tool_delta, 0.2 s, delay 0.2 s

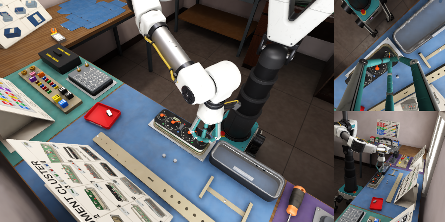R 134 612 354, 0 100 0, -31 0 -95, 0, tips 0 -5 199, 6 3 200, -4 4 200. Base. Camera 684, 0 79 62, 100 0 0

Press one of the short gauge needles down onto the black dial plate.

R500500508499499506500t500505498i493497497m506496497 B500500500
